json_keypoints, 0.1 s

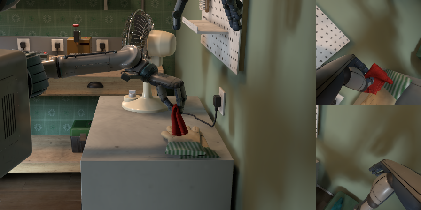R 504 145 425, 0 0 -100, 97 25 0, 93, tips 15 -10 122, 21 103 119, 4 105 123, -13 105 119, -28 101 98. L 387 550 121, 35 -8 -93, -91 20 -36, 0, tips 17 -44 122, 21 -61 122, 4 -52 124, -13 -49 119, -28 -52 107. Camera 592 -723 501, -20 94 -27, 98 21 2
{"right": {"points": [504.2, 144.8, 544.8, 449.6, 130.7, 424.8, 559.1, 159.1, 424.9], "thumb": [14.8, -9.7, 122.0], "index": [21.3, 103.4, 119.1], "middle": [3.9, 105.1, 122.9], "ring": [-12.6, 105.4, 119.5], "little": [-28.4, 101.5, 98.4]}, "left": {"points": [345.3, 559.7, 233.6, 377.9, 552.3, 117.9, 396.1, 548.3, 125.0], "thumb": [17.5, -44.5, 121.8], "index": [20.6, -60.6, 122.3], "middle": [4.2, -51.7, 124.5], "ring": [-12.8, -49.4, 119.5], "little": [-27.5, -51.6, 106.5]}}

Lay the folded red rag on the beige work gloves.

{"right": {"points": [504.2, 144.9, 544.8, 449.6, 130.8, 424.7, 559.1, 159.2, 424.8]}, "left": {"points": [346.6, 574.3, 226.9, 392.2, 569.9, 115.6, 409.9, 568.1, 124.7], "thumb": [17.4, -59.8, 114.2], "index": [20.2, -53.2, 120.3], "middle": [4.9, -42.8, 120.3], "little": [-27.6, -51.1, 106.6]}}
